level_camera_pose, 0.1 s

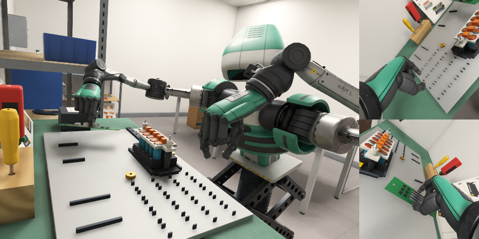R -268 228 739, 4 98 -19, 20 -20 -96, 17, tips 15 25 124, 15 71 125, 7 44 66, -9 40 58, -21 40 53. L 97 164 433, 0 100 -1, 98 0 21, 13, tips 15 -27 124, 15 -67 125, 6 -44 74, -10 -41 66, -22 -39 59. Base. Camera 313, 3 24 97, 99 -13 0
R433557435504598481520480404017t500500500i500500500m500500500r500500500l500500500 L524541358500600499598500521013t500500500i500500500m500500500r500500500l500500500 B500500500

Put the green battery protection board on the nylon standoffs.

R441549432502599483502483401003t501514496i501486496m500500498r500501498l500501499 Lr500500499
